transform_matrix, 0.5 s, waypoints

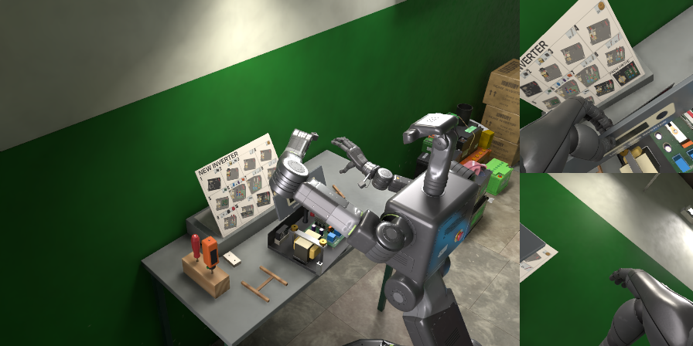R 539 -264 235, 91 3 -41, 41 -2 91, 96, tips 16 -22 117, 21 116 118, 4 117 119, -13 117 115, -29 114 95. L 500 57 268, -36 -3 -93, -93 -9 36, 2, tips 15 -38 124, 24 -55 126, 6 -55 125, -10 -43 56, -22 -42 51. Base. Camera -476 1190 1375, 59 -57 -57, -70 -71 -1
right matrix: -0.015 0.406 0.914 0.539 0.999 -0.022 0.026 -0.264 0.031 0.913 -0.406 0.235; gripper: 0.096; thumb: 0.016 -0.022 0.117; index: 0.021 0.116 0.118; middle: 0.004 0.117 0.119; ring: -0.013 0.117 0.115; little: -0.029 0.114 0.095
left matrix: 0.099 -0.929 -0.357 0.500 -0.995 -0.095 -0.029 0.057 -0.007 0.358 -0.934 0.268; gripper: 0.002; thumb: 0.015 -0.038 0.124; index: 0.024 -0.055 0.126; middle: 0.006 -0.055 0.125; ring: -0.010 -0.043 0.056; little: -0.022 -0.042 0.051
base: 0.000 0.000 0.000

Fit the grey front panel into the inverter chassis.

right matrix: -0.015 0.406 0.914 0.539 0.999 -0.022 0.026 -0.263 0.031 0.913 -0.406 0.235; thumb: 0.015 -0.022 0.117; ring: -0.013 0.117 0.116
left matrix: 0.099 -0.929 -0.358 0.498 -0.995 -0.094 -0.032 0.055 -0.004 0.359 -0.933 0.279; gripper: 0.000; thumb: 0.021 -0.081 0.097; index: 0.018 -0.030 0.113; middle: 0.005 -0.035 0.112; ring: -0.010 -0.044 0.055
